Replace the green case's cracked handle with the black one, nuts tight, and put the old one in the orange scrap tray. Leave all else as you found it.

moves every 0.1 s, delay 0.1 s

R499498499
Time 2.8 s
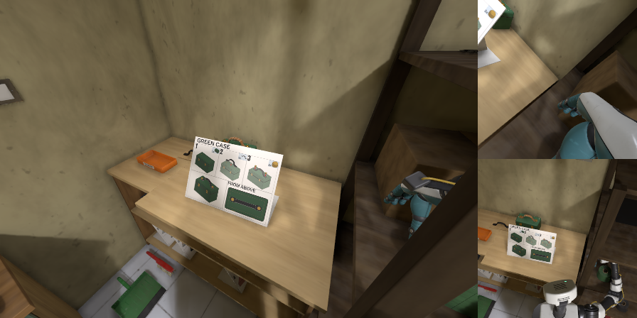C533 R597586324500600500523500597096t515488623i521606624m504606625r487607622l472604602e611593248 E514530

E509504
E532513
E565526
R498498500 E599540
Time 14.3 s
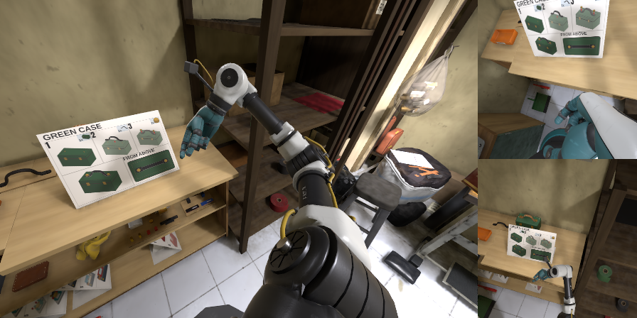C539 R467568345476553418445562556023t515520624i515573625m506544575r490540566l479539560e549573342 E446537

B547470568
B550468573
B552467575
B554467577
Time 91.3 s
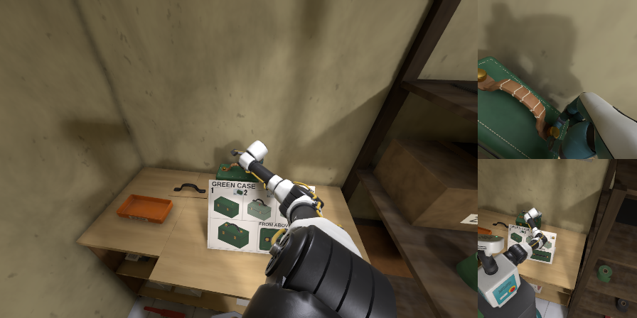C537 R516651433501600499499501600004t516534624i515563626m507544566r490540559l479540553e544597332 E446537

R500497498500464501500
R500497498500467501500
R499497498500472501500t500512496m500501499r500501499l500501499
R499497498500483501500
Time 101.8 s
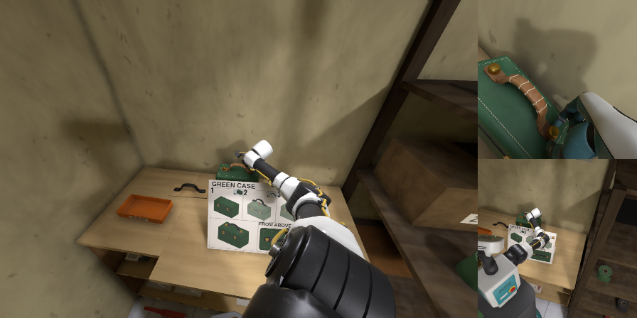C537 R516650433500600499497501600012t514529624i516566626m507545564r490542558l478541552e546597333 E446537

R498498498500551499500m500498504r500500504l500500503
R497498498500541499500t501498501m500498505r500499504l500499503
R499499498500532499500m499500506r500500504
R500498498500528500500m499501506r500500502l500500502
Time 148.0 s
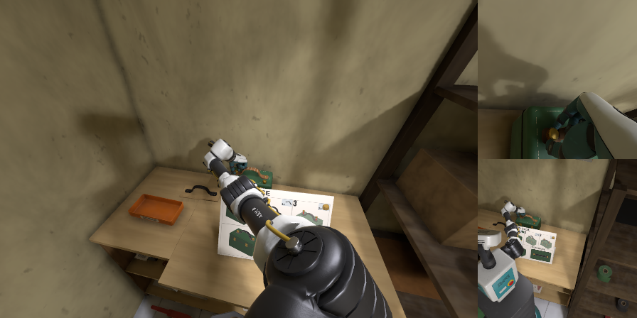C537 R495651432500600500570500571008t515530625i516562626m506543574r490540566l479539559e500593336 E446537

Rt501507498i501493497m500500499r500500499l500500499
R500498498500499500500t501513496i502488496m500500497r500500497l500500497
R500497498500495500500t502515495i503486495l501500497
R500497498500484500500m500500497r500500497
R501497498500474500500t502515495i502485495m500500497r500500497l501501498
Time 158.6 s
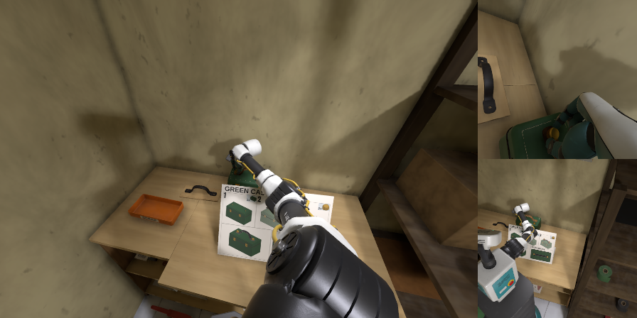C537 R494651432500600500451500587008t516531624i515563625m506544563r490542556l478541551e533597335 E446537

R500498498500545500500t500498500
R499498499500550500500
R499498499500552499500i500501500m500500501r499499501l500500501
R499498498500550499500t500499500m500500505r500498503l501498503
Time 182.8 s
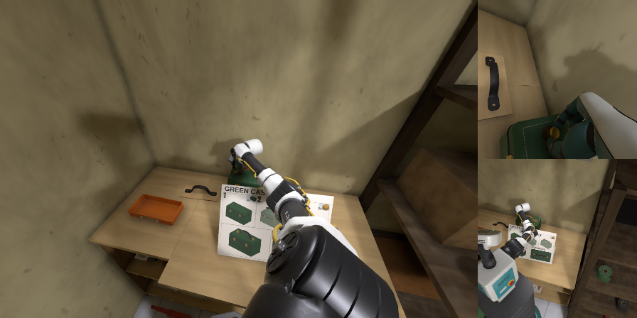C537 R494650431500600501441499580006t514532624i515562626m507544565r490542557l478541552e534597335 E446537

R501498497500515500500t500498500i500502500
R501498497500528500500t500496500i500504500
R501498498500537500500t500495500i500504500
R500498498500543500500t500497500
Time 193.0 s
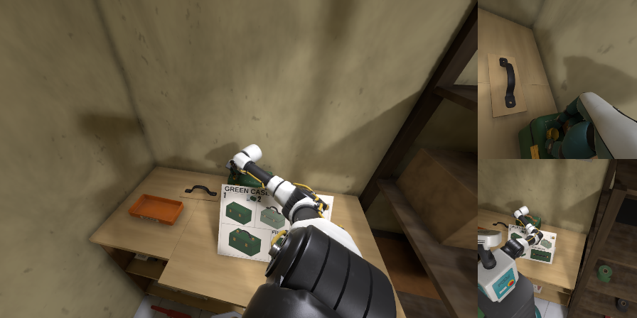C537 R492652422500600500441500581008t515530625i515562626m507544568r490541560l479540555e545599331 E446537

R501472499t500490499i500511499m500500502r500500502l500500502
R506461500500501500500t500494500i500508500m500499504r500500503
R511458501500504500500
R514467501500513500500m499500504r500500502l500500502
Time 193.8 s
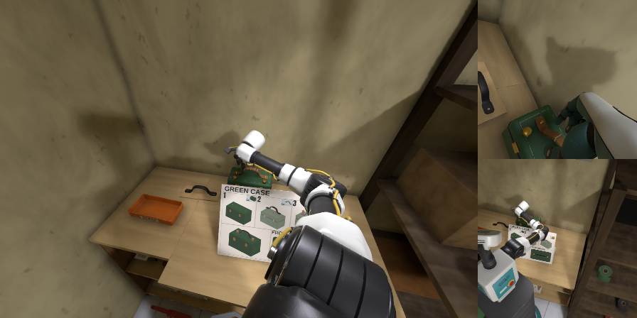C537 R500635423500600500468500595021t515522625i515572626m506543573r490541564l478540558e556588334 E446537

R525498503500530500500r500499501l500499501
R526499502500529500500r500499501
R524499502500527500500
R515498501500519499500l501500500
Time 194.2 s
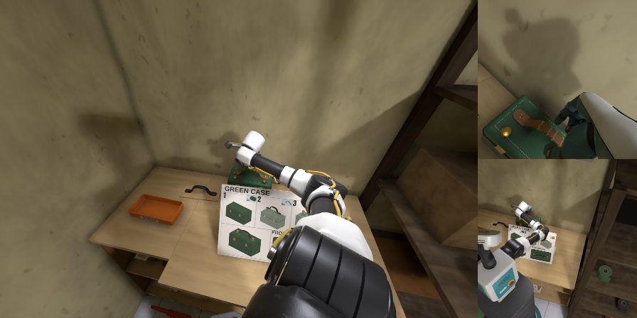C537 R510635425499600500507500600021t515522625i515572626m506543574r490540566l478539559e556588333 E446537

R506498500
hold
hold
hold
hold
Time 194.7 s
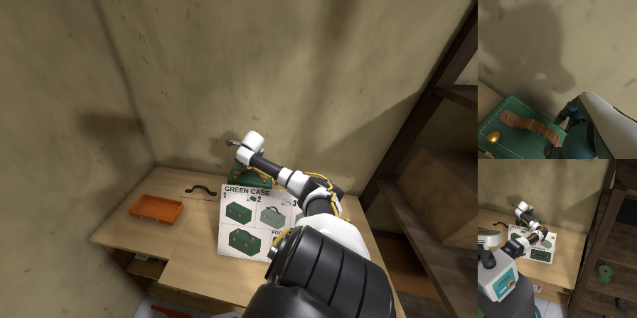C537 R513635426500600500519500598021t515522625i515572626m506543574r490540566l479539559e554590333 E446537

hold
R498499499
hold
hold
hold
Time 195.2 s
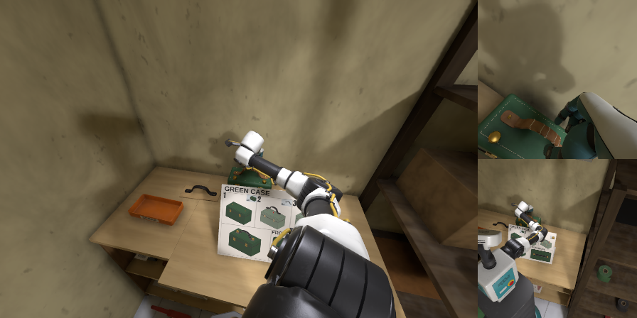C537 R512635426500600500519500598021t515522625i515572626m506543574r490540566l479539559e554591333 E446537

hold
Rt500496501i500505501m500500505
Rt499486502i502516502m499502521
Rt500475500i505526500m498522542
Rt500471498i505525498m500555545
Rt500478497i503519497m500555530
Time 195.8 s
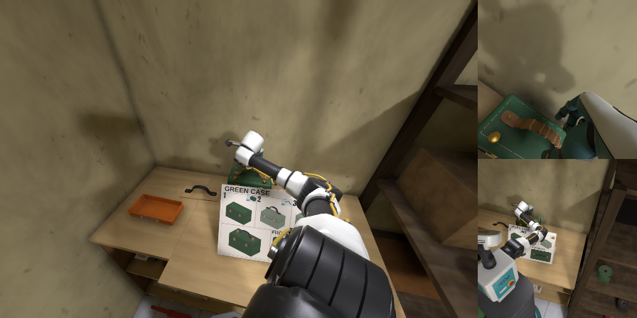C537 R512635426500600500518500598042t515510626i517587628m505545596r490540566l479539559e554591333 E446537

Ri505509497m502543509
Rt500496499m501519500
hold
R500499499t500505501i501496500m500493500
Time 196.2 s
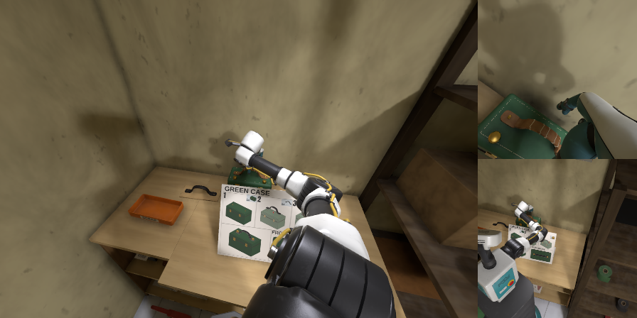C537 R512635426500600500518500598096t515488623i523602625m506604625r490540566l479539559e554591333 E446537

R500507502t500511501i500491500m500488500
R501516505500500501500t500514501m500488500
R501520505t500513500m500488500
R501516504t500512500i500494499m500488500
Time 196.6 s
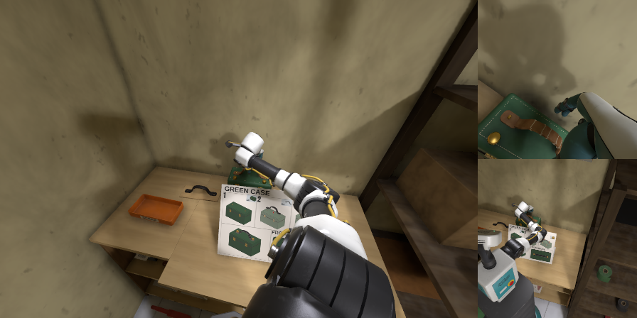C537 R512638427500600500518500598081t515498624i523593627m506595625r490540566l479539559e551593333 E446537

R500508501t500513500i500490500m500488500
Rt500513500i500490500m500488500
R500498498t500511500i500490500m500488500
Rt500510500i500489500m500488500
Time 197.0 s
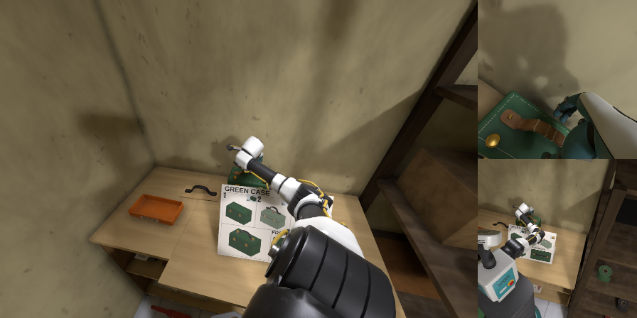C537 R513642428499600500518500598054t515513624i523584626m506581625r490540566l479539559e548596332 E446537

Rt500509500i500488500m500488500
Rt500509500i500487500m500488500
Rt500510500i500486500m500488500
Rt500510500i500487500m500494500
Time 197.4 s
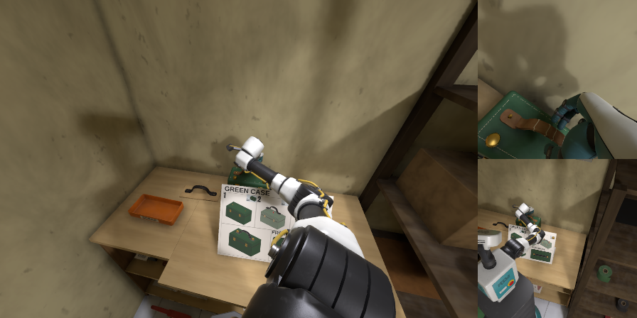C537 R513642428499600500518500598028t515525624i523570626m506566626r490540566l479539559e548596332 E446537

Rt500509500i500493500m500495500
Rt500503499i500498499m500496498
Rt501510496i499495497m500492496r500500498l500500498
Rt502517493i498491496m500489494r500500497
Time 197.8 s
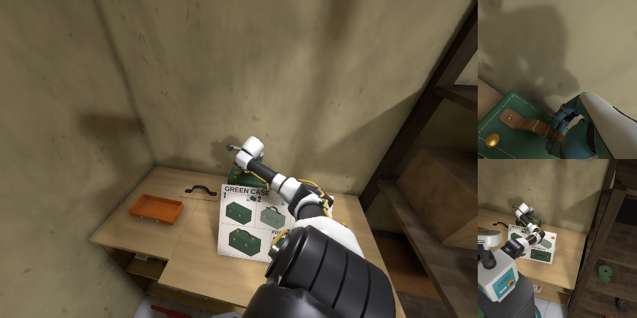C537 R513642428500600500518500598017t515529625i524561627m506561627r490540566l479539559e549596332 E446537

Rt502520493l501500497
Rt502521493i499491497m499490496r500500497
Rr500500497l501500498
Rm499489496l500500498
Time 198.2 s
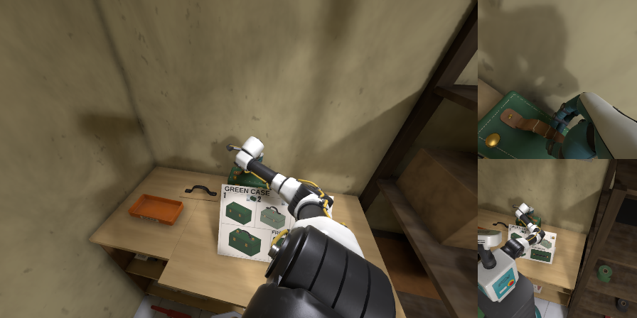C537 R513642428499600500518500598015t515530624i523560625m507559625r490540563l479539557e548596332 E446537

Rr500500497l500500498
hold
Rr500500497l500501498
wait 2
Rm499489495r499501498l500501498
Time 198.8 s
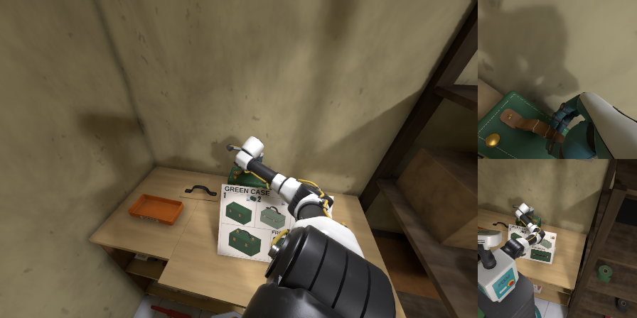C537 R513642428500600500518500598015t515530624i524560625m506559626r491540558l479540553e548596332 E446537

hold
hold
Rr500502499l500501499
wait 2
R500494498
R500489498
R500485499
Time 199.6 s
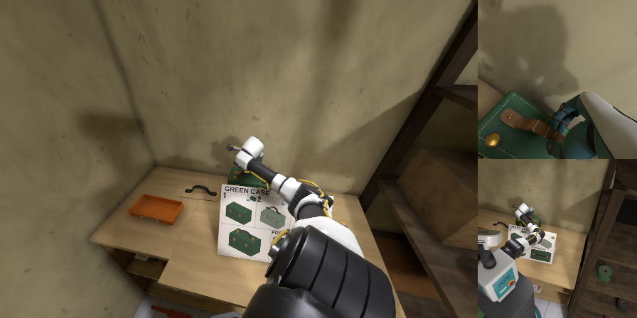C537 R513642428500600500518500598015t515530624i524560625m506559626r490542556l478542551e549596332 E446537

R499483499
R498478499
R499478498
R500484499
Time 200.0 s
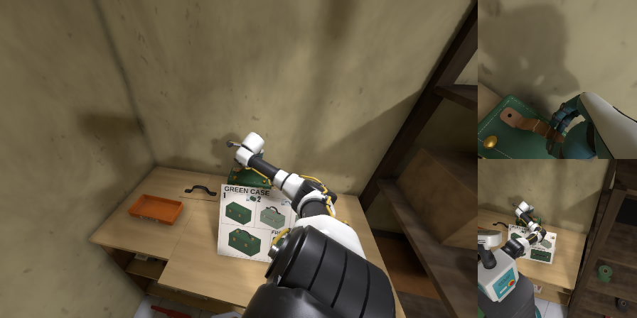C537 R513637428499600500518500598015t515530624i524560625m506559626r490542556l478542551e551593333 E446537

R500492499
R500497499
hold
hold
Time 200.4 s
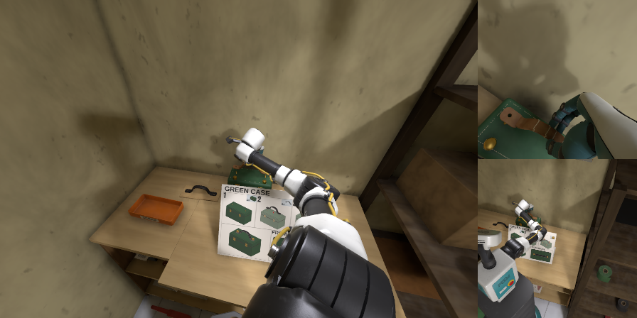C537 R513633428499600500518500598015t515530624i524560625m506559626r490542556l478542551e552591334 E446537

B500500503
B500500512
B500500526
B500500540
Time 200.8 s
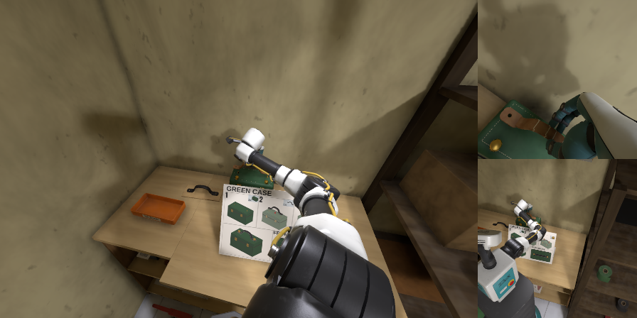C537 R513633428499600500518500598015t515530624i524560625m506559626r490542556l478542551e553591334 E446537

B500501553
B500501563
B500501569
B500501575
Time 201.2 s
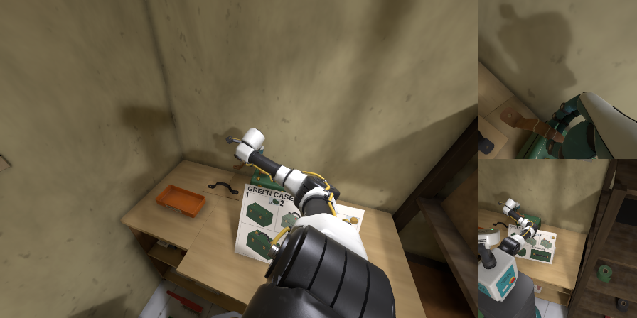C537 R513633428499600500518500598015t515530624i524560625m506559626r490542556l478542551e555591332 E446537

B500501577
B500501577
B500501572
B500501566
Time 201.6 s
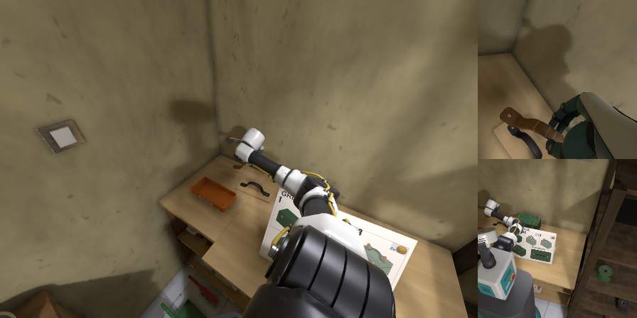C537 R513633428500600500518500598015t515530624i524560625m506559626r490542556l478542551e555591332 E446537

B500500558
B500500547
B500500534
B500501520
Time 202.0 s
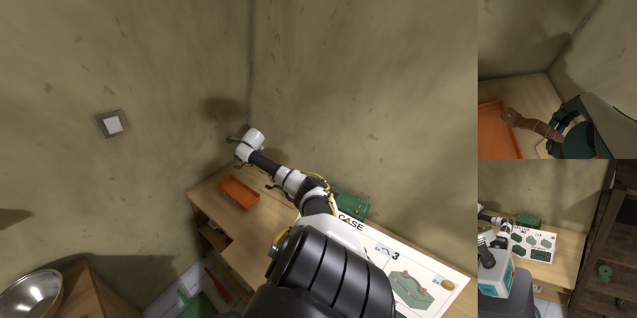C537 R513633428500600500518500598015t515530624i524560625m506559626r490542556l478542551e553591333 E446537

hold
hold
hold
hold
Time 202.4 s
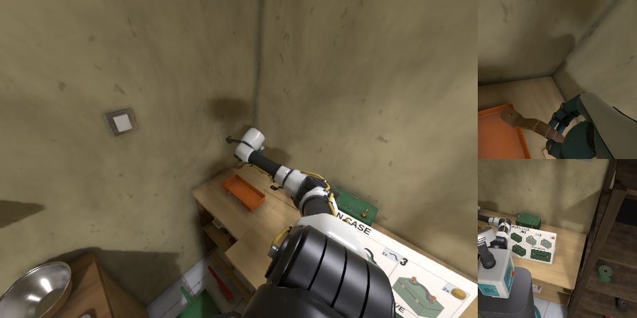C537 R513633428500600500518500598015t515530624i524560625m506559626r490542556l478542551e552591334 E446537

hold
hold
Rt503520493m500488494r500501500
hold
hold
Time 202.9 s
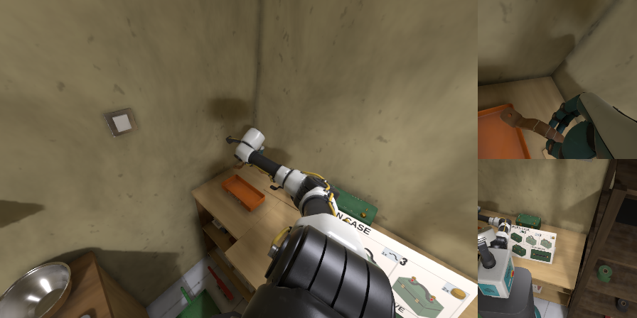C537 R513633428499600500518500598015t515530624i524560625m506559626r490543556l478542551e552591334 E446537

R495508496500506500500
R490520493500513500500
R484532490500520500500
R481535489500523499500
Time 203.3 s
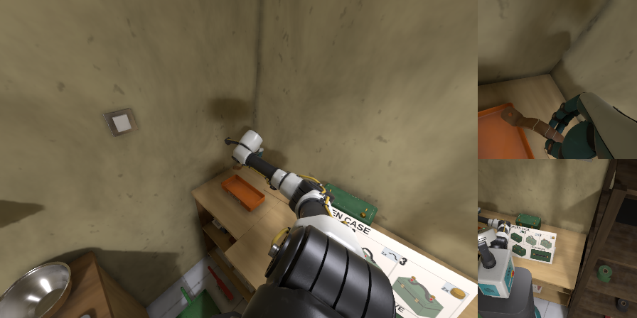C537 R511637427499600500526500597015t516530624i524560625m507559625r490543556l478542551e547595333 E446537

R480537488500524499500
R481536488500523500500
R484531490500520500500
R488524491500516499500
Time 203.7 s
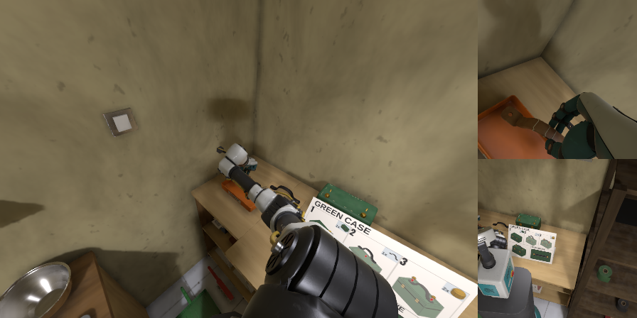C537 R505651423499600500554500584015t516530624i524560625m507559625r490543556l478542551e528607329 E446537

R493513494500510499500
hold
hold
hold
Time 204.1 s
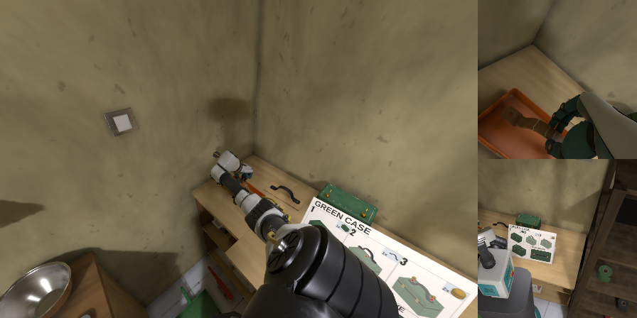C537 R501658421500600500566500575015t516530624i524560625m507559625r490543556l478542551e519608328 E446537

Ri498492498
hold
hold
hold
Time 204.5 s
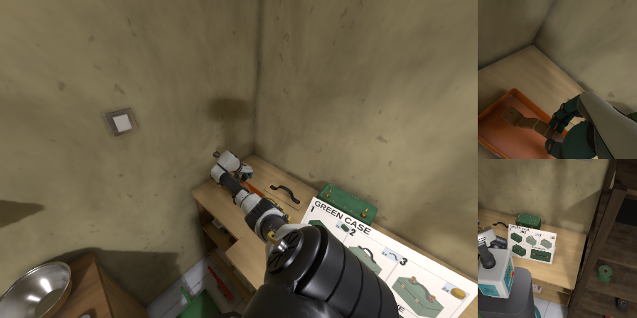C537 R501658421500600500566500575015t517530624i524560626m507559625r490543556l478542551e518608328 E446537

hold
R501508498
R501519498t500520494
R500526498501500500500
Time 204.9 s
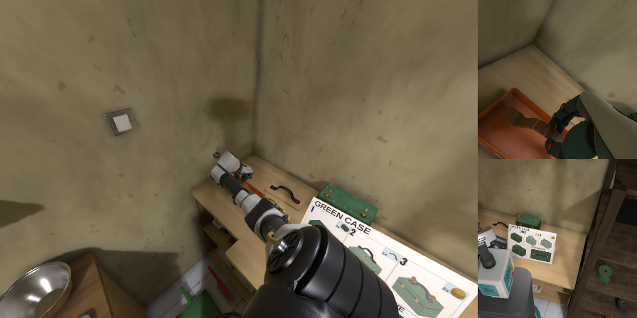C537 R502660421500600499566500575015t517530624i524560626m507559625r490543556l478542551e518608328 E446537

R499524499
R499519498
R500512498
R500506498
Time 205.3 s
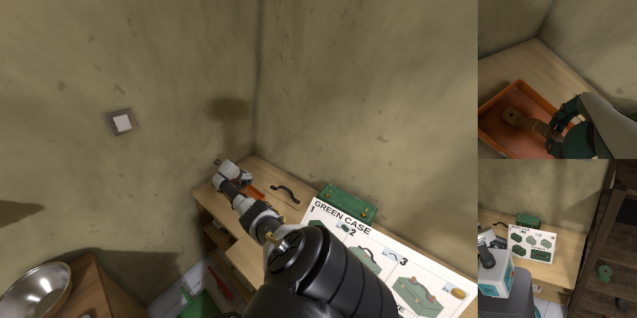C537 R502670421500600500566500575015t516530624i523560626m507559625r490543556l478542551e514609327 E446537

hold
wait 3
R501499498
R501501498
R500502498
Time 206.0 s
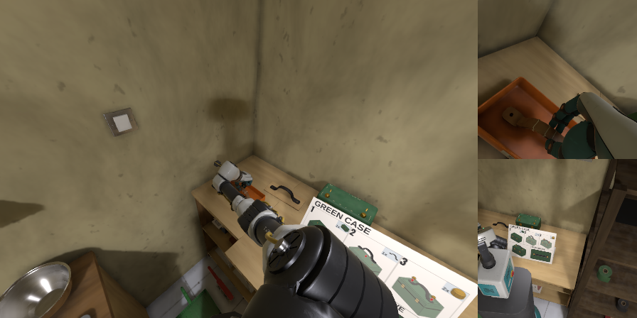C537 R502671421500600501566500575015t516530624i523560626m507559625r490543556l478542551e513609326 E446537

R500502499
R500501499
R500501498
R500502498
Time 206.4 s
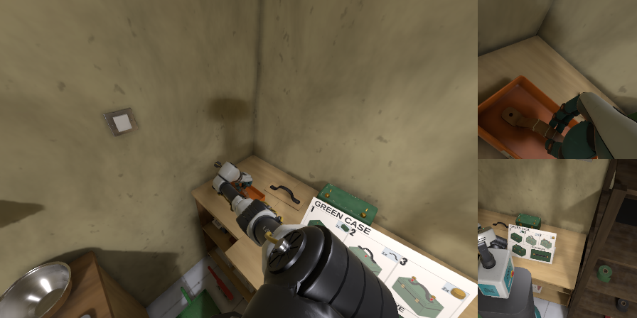C537 R502673421500600501566500575015t516530624i523560626m507559625r490543556l478542551e512608327 E446537

R500497498t500521493i499492497
R500497498
hold
hold
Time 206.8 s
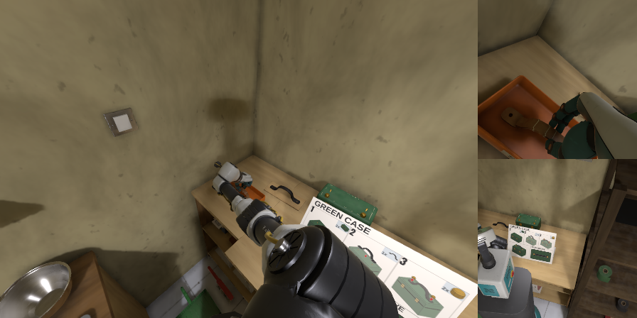C537 R502673421500600500566500575015t516530624i524560626m507559625r490543556l478542551e512608327 E446537

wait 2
Rt500512496i499495498m499493497
R500498498t500502500i500499500m500499500
Rt500498500i500502500m500502500
Rt500497500i500504500m500504500
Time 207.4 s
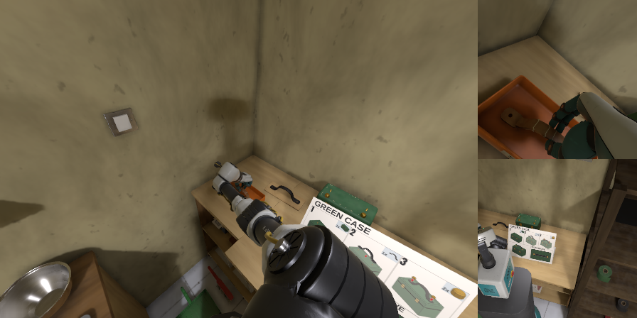C537 R502673421500600500566500575017t516528625i524561626m507560626r490543556l478542551e512608327 E446537

Rt500493500i500509500m500510500r500499501l500499501
R500496498t500489500i500512500m500514500r500499502l501497503
R502484498t499494500i500509500m500510500r500498506l500499504
R507472498r500499504l501498504
